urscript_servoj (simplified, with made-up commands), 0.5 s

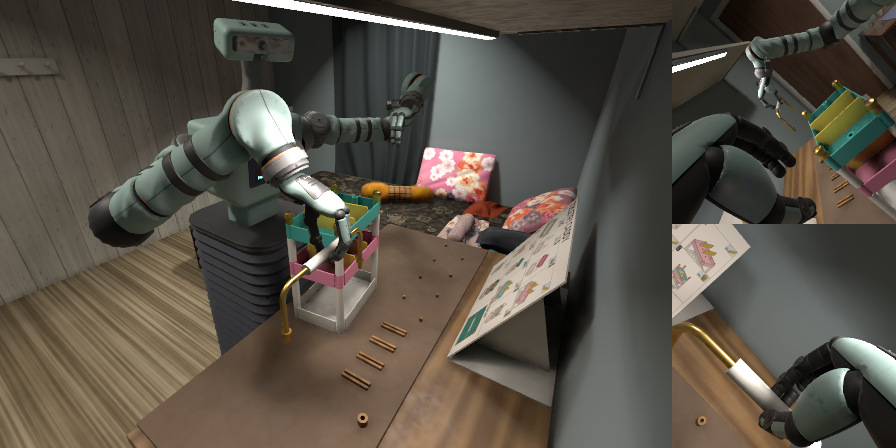R joints 63 69 -21 96 103 -110 62, 562 -339 1132, 0 0 -100, 100 6 0, 11, tips 12 28 104, 17 51 105, 4 52 104. L joints 56 72 -13 114 144 -81 0, 418 166 1177, 8 -37 -93, -20 90 -38, 30, tips 13 -18 105, 18 -61 105, 4 -61 105. Torso joints 248. Base. Camera 815 -660 1374, -53 72 -44, 81 59 -2
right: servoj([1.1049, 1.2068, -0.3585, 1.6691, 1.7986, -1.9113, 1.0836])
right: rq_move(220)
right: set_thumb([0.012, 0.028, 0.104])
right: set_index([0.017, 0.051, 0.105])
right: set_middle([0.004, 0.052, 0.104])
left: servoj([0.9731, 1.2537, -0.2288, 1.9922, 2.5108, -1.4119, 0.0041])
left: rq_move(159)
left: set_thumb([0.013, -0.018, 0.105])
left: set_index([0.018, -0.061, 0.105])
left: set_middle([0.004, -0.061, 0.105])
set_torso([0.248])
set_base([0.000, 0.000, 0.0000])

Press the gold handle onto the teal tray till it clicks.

right: servoj([1.3795, 1.2448, -0.5370, 1.9144, 2.0553, -2.0975, 1.5220])
right: rq_move(255)
right: set_thumb([0.014, 0.043, 0.099])
right: set_index([0.017, 0.042, 0.102])
right: set_middle([0.004, 0.048, 0.103])
left: servoj([0.9755, 1.2555, -0.2276, 1.9923, 2.5127, -1.4124, 0.0058])
left: rq_move(158)
left: set_thumb([0.012, -0.018, 0.105])
set_torso([0.247])
set_base([0.000, 0.000, -0.0001])
